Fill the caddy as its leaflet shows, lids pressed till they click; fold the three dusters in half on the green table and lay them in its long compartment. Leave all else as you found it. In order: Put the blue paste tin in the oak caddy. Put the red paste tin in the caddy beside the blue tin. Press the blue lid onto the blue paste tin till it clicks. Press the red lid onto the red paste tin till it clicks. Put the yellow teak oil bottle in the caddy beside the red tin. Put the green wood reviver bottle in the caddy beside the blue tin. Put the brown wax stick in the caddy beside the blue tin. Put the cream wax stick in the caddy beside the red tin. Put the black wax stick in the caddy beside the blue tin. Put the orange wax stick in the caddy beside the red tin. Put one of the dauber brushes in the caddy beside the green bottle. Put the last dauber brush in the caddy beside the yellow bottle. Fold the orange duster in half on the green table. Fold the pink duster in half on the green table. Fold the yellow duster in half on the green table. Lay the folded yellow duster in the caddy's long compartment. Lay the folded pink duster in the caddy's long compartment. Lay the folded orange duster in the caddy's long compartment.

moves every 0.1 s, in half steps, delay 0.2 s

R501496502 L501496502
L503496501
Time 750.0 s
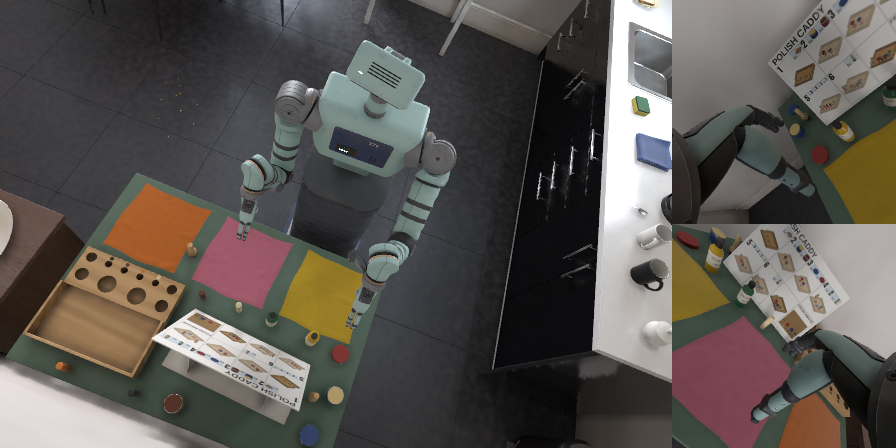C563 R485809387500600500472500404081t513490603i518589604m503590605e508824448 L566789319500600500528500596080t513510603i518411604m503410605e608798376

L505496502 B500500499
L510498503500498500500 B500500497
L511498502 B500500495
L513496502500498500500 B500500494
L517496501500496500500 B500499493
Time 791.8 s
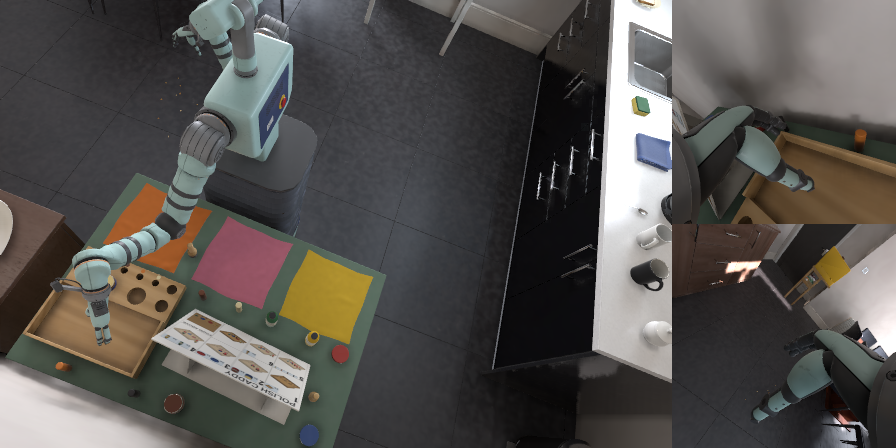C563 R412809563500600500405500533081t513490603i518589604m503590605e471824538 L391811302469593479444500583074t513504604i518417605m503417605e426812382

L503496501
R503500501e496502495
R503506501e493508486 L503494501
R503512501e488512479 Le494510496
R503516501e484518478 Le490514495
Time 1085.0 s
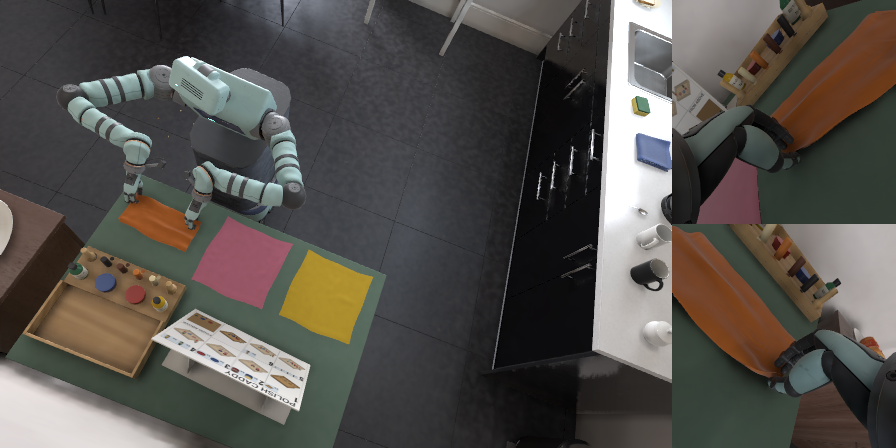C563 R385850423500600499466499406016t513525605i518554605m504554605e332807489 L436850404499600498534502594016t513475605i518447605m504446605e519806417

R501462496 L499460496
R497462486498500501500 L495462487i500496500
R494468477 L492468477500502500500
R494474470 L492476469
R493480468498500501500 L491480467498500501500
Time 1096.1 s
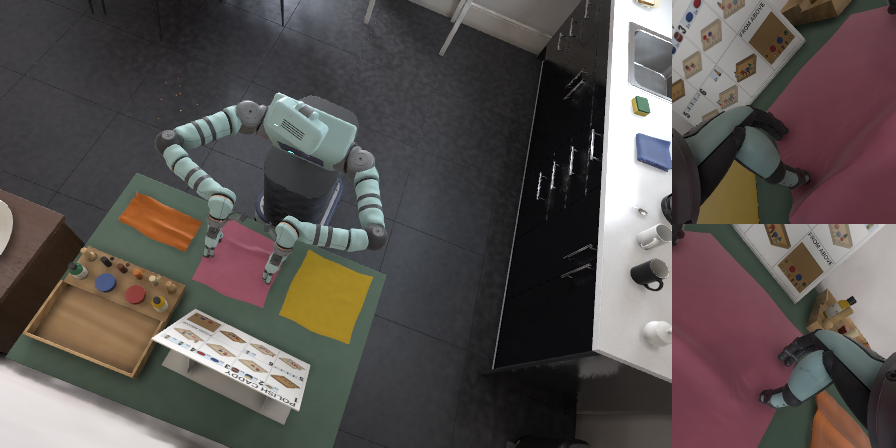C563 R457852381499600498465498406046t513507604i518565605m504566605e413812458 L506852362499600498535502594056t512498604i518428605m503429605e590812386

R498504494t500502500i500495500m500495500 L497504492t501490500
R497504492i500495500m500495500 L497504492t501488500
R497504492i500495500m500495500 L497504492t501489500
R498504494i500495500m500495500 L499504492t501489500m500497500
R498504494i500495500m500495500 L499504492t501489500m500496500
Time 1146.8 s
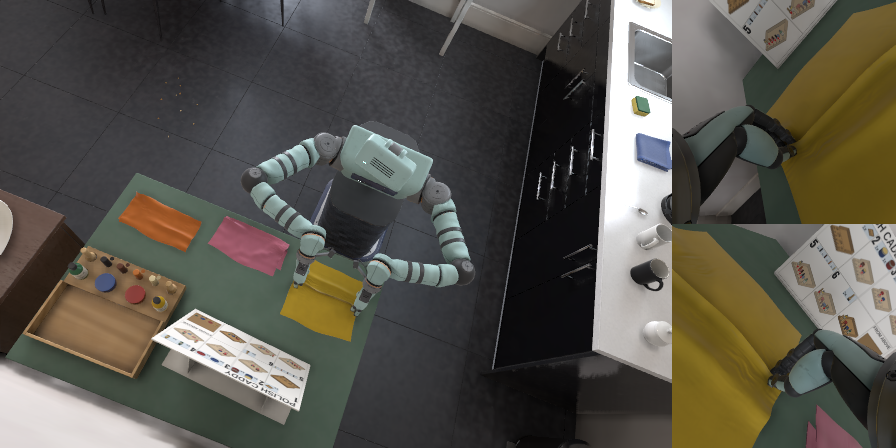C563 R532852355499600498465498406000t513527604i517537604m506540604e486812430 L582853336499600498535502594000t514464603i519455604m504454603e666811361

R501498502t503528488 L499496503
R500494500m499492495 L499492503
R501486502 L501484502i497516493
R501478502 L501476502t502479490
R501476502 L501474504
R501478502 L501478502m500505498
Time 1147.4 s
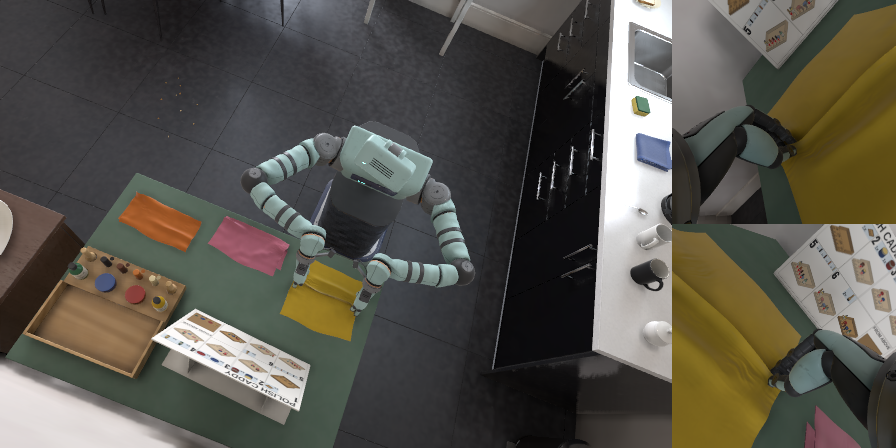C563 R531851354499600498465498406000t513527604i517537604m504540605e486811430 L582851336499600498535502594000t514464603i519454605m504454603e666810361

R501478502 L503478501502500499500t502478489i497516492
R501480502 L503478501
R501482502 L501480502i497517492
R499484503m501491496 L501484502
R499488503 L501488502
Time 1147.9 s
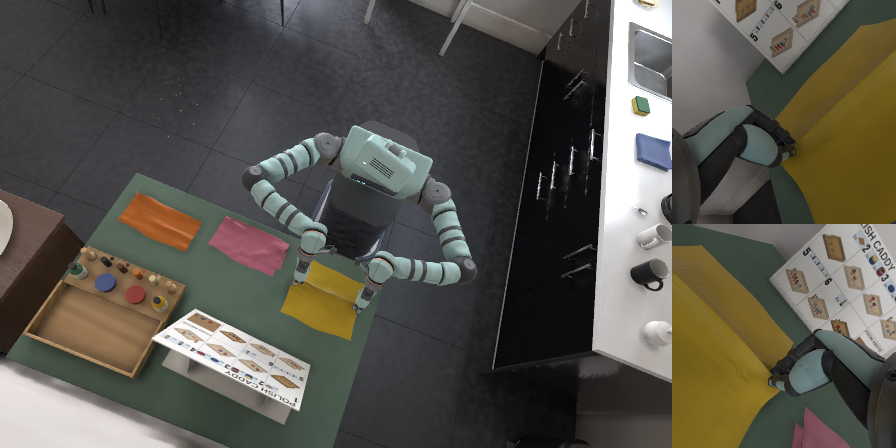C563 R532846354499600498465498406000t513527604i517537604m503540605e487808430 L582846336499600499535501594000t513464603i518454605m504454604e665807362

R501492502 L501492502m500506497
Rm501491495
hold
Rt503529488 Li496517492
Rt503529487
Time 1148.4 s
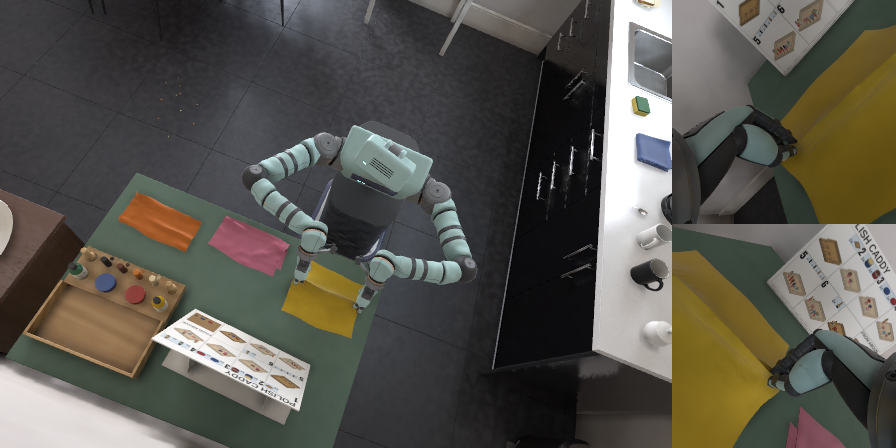C563 R531843354499600498465498406000t513527605i517537604m504538605e487807430 L582843336500600499535501594000t514463603i520455605m503455604e665806362

hold
Lt503478489
hold
R501496502 L501494504
R501490502 L501490504i498518491
R502482506 L504482505
R503470509 L504470507
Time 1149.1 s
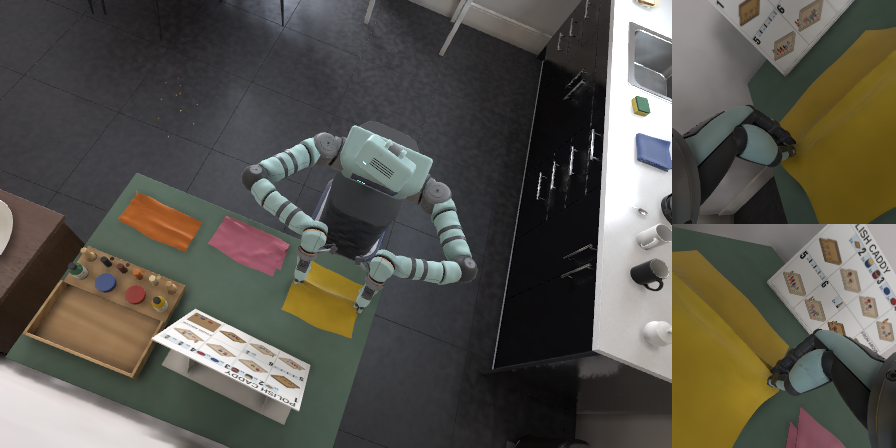C563 R531843354499600498465498406000t513527605i517537604m504538605e487807430 L582843336500600499535501594000t512463603i518454605m503455604e665806362

R503462509 L504462511
R503460509 L504458511
R506460511 L503460509
R506460511 L503460509
R503458509500498500500 L504460511
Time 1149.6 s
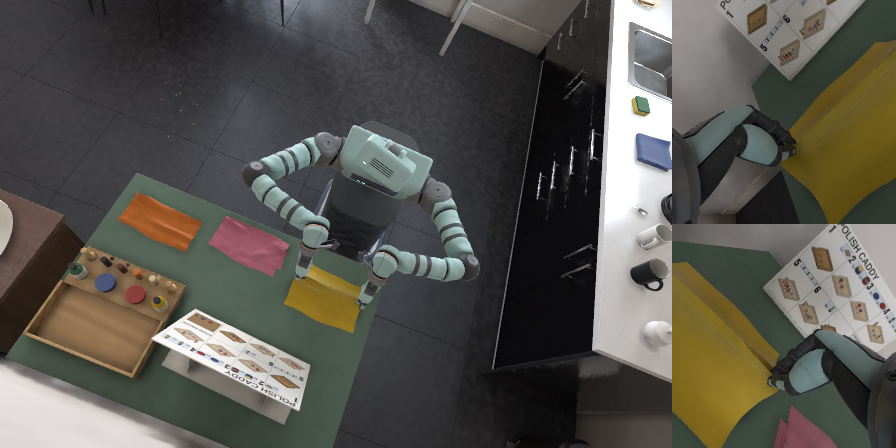C563 R532837356499600498465498406000t513527605i517537604m504538605e487803431 L582837337499600499535502594000t513463603i519454605m503455604e666802363

R503458509 L504460511
R504460511 L503458509
R504460511 L505460509
R503462509 L506462511
R503466508 L503464509
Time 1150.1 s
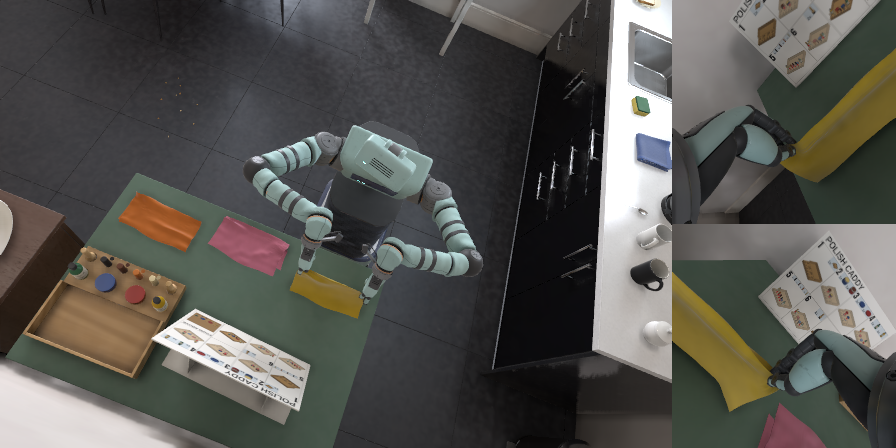C563 R533825358499600498466498406000t513527605i517537604m504538605e488797433 L583825340499600499535501594000t513463603i519454605m503455604e665796365

R503472508 L503472508
R502480506 L502480506
R501488504 L501488504
L501494504
hold
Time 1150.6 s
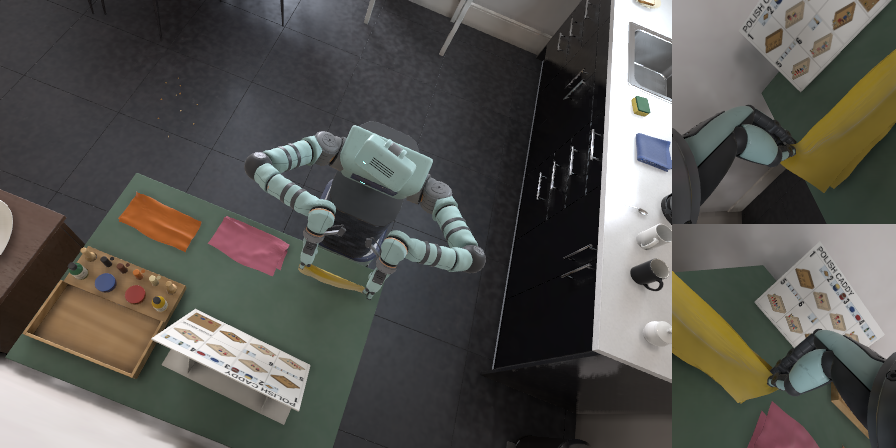C563 R533817360499600498466498406000t513527605i517537604m504538605e489793434 L584817342500600499535501594000t513463603i519454605m503455604e665791366

hold
hold
L501496502
hold
R501496502
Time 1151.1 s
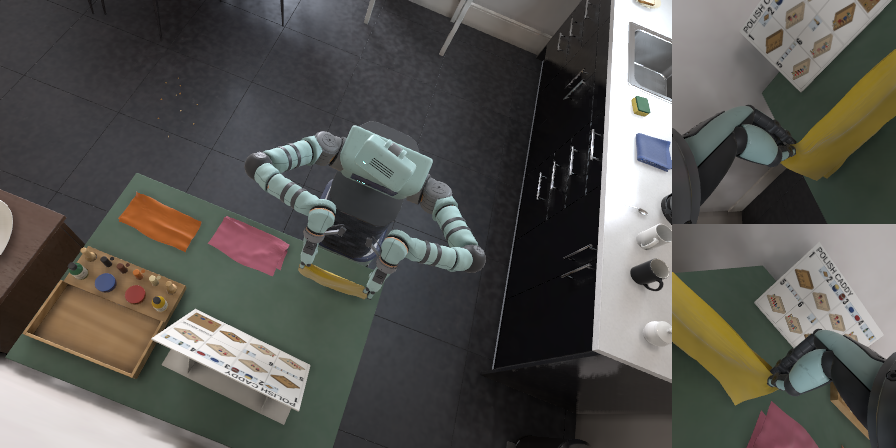C563 R533817360499600498466498406000t513527605i517537604m504538605e489793434 L584817342500600499535501594000t513463603i519454605m503455604e665791366

hold
hold
hold
hold
hold
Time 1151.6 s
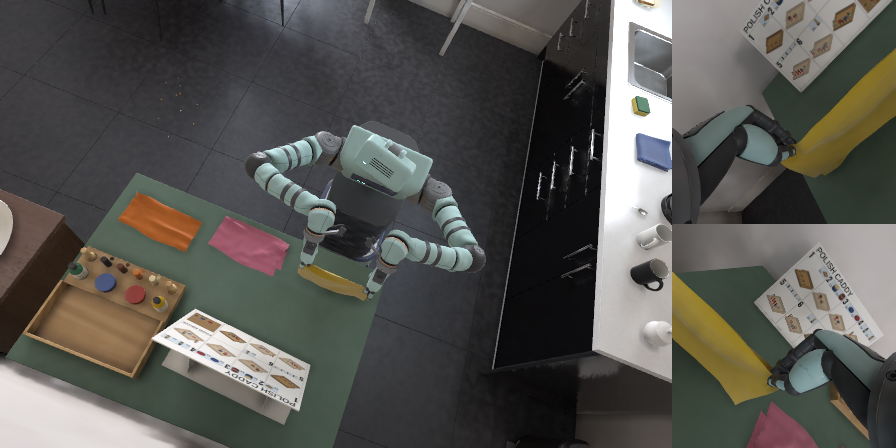C563 R533817360499600498466498406000t513527605i517537604m504538605e490793434 L584817342500600499535501594000t513463603i519454605m503455604e665791366

hold
hold
hold
hold
hold
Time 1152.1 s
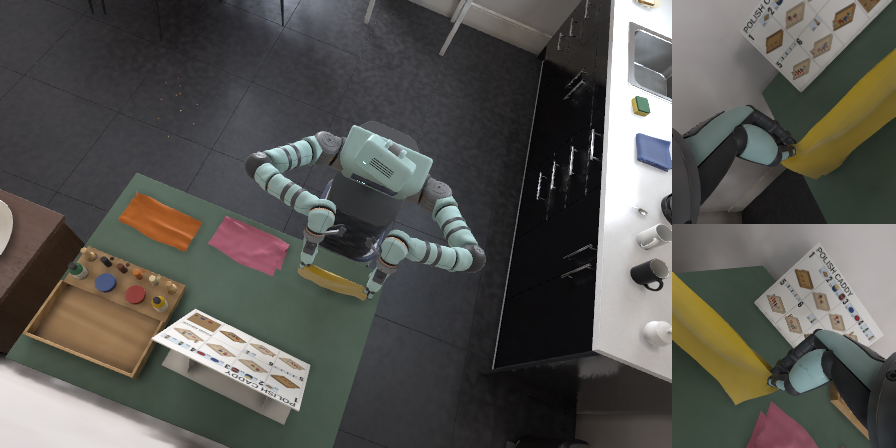C563 R533817360499600498466498406000t513527605i517537604m504538605e490793434 L584817342500600499535501594000t513463603i519454605m503455604e665791366

hold
hold
hold
hold
hold
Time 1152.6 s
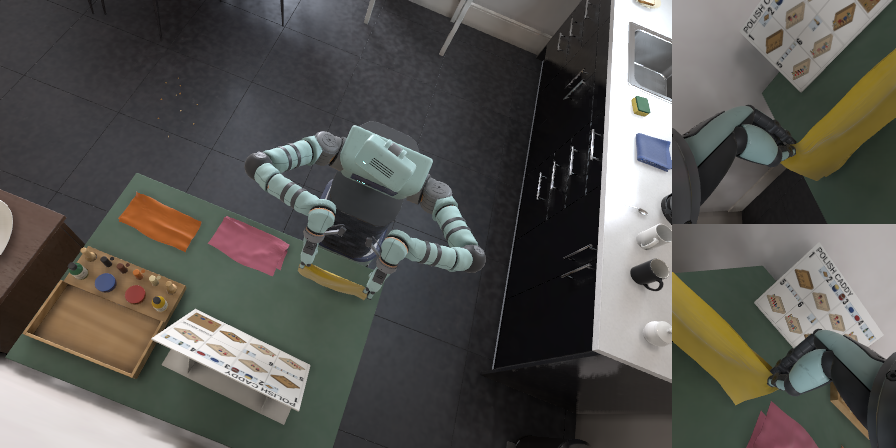C563 R533817360499600498466498406000t513527605i517537604m504538605e490793434 L584817342500600499535501594000t513463603i519454605m503455604e665791366

hold
hold
hold
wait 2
R500500500 L500500500498498501500
R499504498 L499504496
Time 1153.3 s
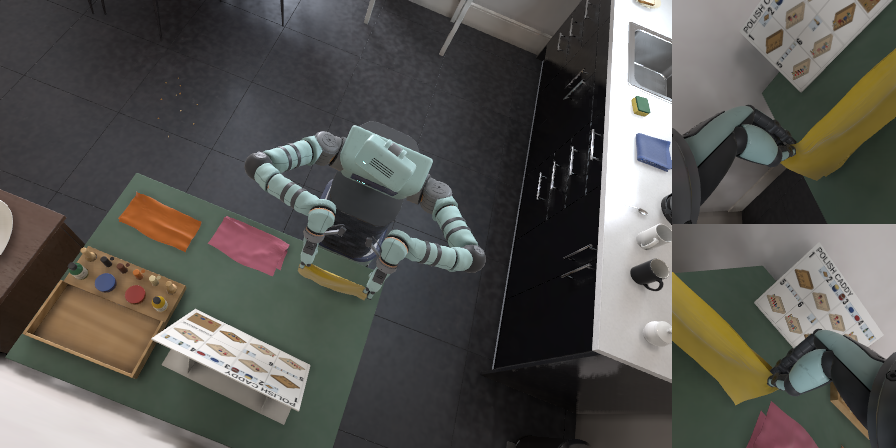C563 R533817360499600498466498406000t513527605i517537604m504538605e490793434 L584817342500600499535501594000t513463603i519454605m503455604e665791366

R497512492 L497514492
R495520487502502499500 L495520487
R495522485 L495522485
R495520485 L494520483
R494520483 L494518483
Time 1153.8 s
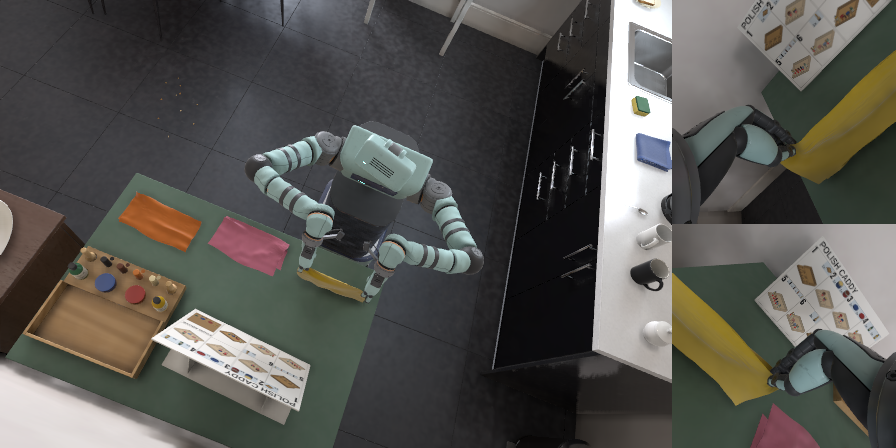C563 R533820358500600499465499406000t513527605i517537604m504538605e490795432 L583820339499600498534502594000t513463603i519454605m503455604e665793365

R492518482 L494516481
R494516481 L494518481
R494518481 L494518481
R494518481 L493518479
R492518482 L494518481
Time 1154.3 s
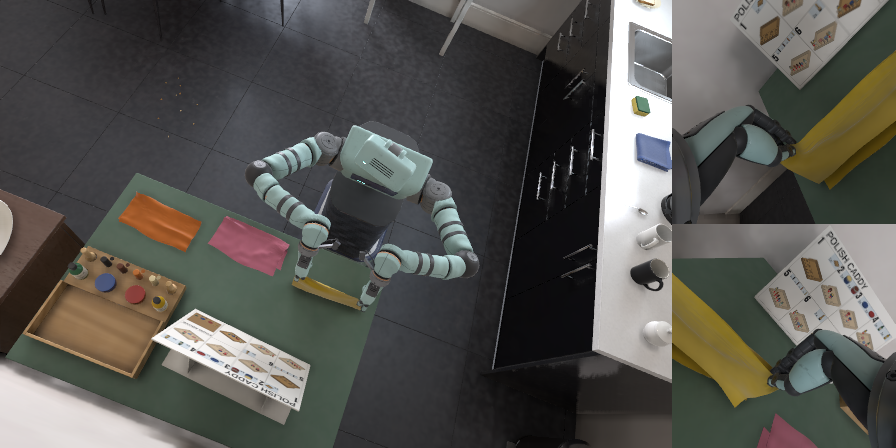C563 R530827352500600499465499406000t513527605i517537604m504538605e490799430 L581827333499600498534502594000t513463603i519454605m503455604e663798364

R492518482 L494516481
R494516481 L494516481
R494516481 L492518482
R494518483 L494518481
R494518483 L494518481
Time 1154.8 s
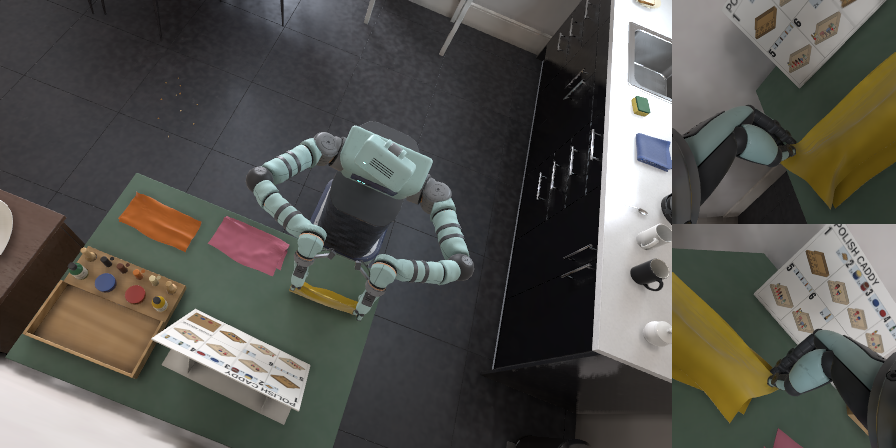C563 R528832346500600499465499406000t513527605i517537604m504538605e491803427 L579832328500600498534502594000t513463603i519454605m503455604e660802362

R492518482 L494516481
R492518482 L494518481
R494518483 L494518481
R494518483 L494518483
R494518481 L494518483
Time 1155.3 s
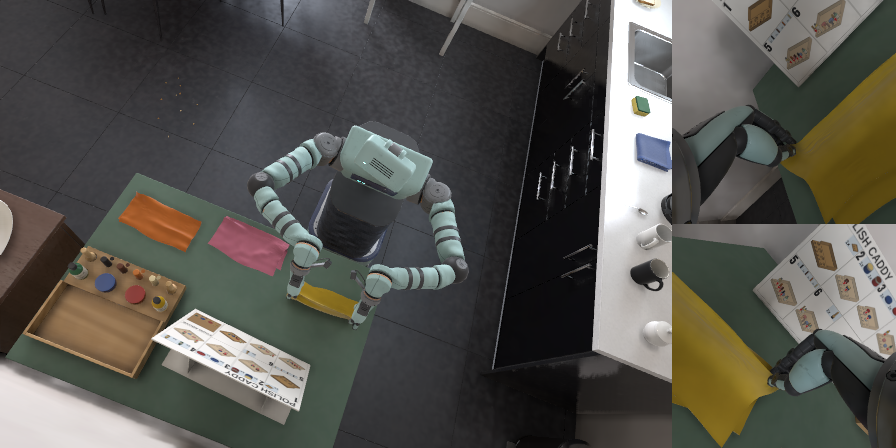C563 R526839340500600499465499406000t513528605i517537604m504538605e492807424 L576839321500600498534502594000t513463603i519454605m503455604e657806361

R494518481 L494518481
R494518483 L494518481
R492518484 L494518483
R492518484 L494518483
R493516486 L495516485
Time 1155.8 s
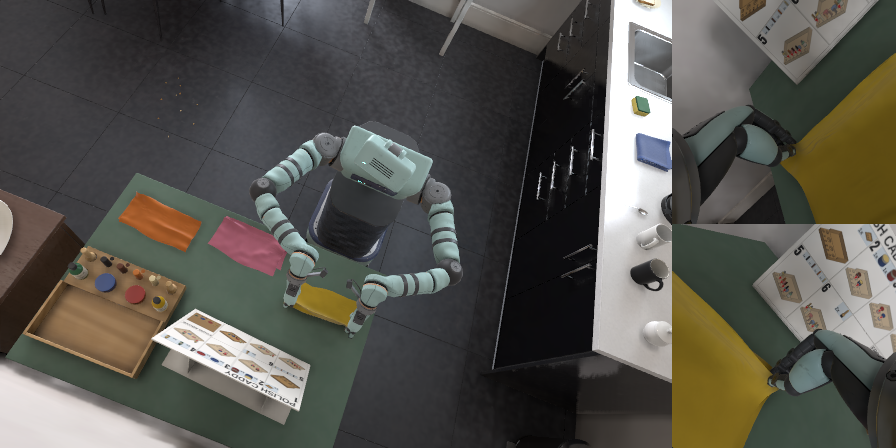C563 R524845334500600499465499406000t513528605i517537604m504538605e495811421 L574845315500600498534502594000t513463603i519454605m503455604e654811360

R496514489 L495512487
R497508492 L497508491
R499502496 L499504496
hold
R501498502
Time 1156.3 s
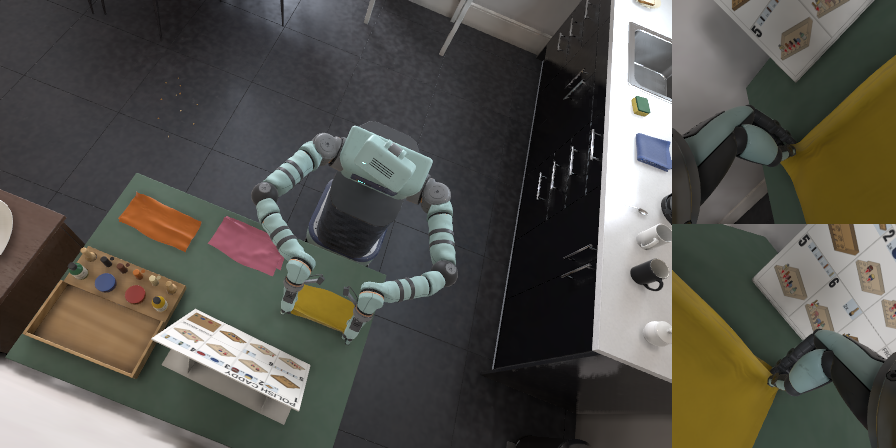C563 R522849330500600499465499406000t513528605i517537604m504538605e496815419 L573849311499600498534502594000t513463603i519454605m503455604e652814360

hold
hold
L501498502
R501496502t502522492i499491495m500498497 Lt502486493i498512494m501503499
R501496502498498501500t500508497i500507501m499508499 L501498504t501500499i499501499m500496501
Rt499498500i501516503m500513500 L501498504t500511501i499493500m500492501
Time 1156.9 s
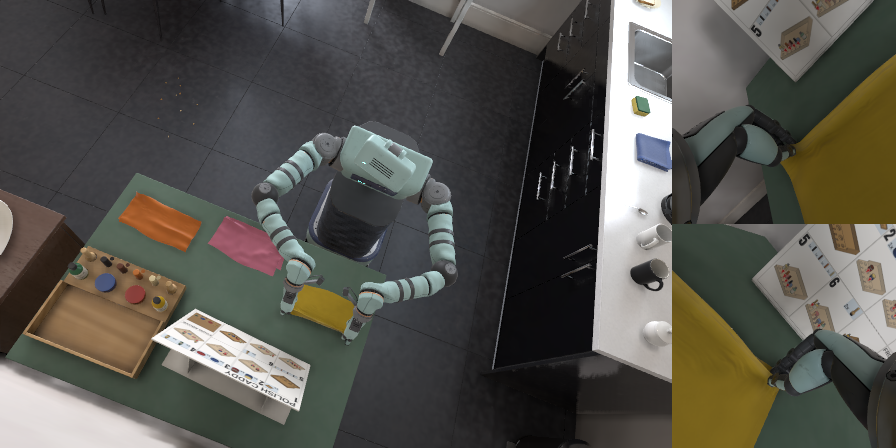C563 R522850330500600499465499406000t513528605i517537604m504538605e497815419 L573850311499600498534502594000t513463603i519454605m503455604e651814360

Rt500496500i501515501m500514501 Lt501512502i500492500m500492501
Rt500493501i501511500m500510501 L501498502t500512502i500492500
R501498502t500497500i500504499 Lt500505500i500497500m500498500
Rt500499500m500501500 Lt500501500
Ri500499500 L501496504
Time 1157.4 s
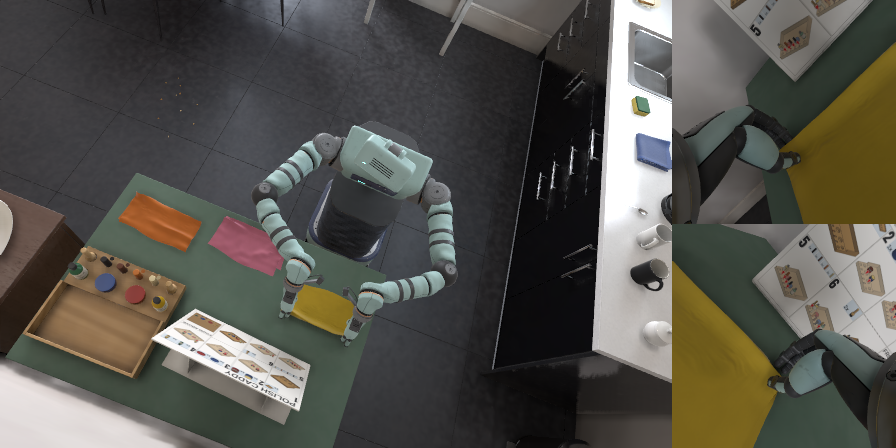C563 R522850330500600498466498406016t513525604i518554605m504554605e496815419 L573850311499600498534502594016t513475605i518446605m503446605e651814360

hold
Rt500496500i500503500m500503500 Lt500503500i500497500m500497500
R501492502t500493500i500507500m500507500 L503492501t500507500i500493500m500493500
R501488502 L503488501
R501480504 L501482504502502499500
R501474504 L501476504
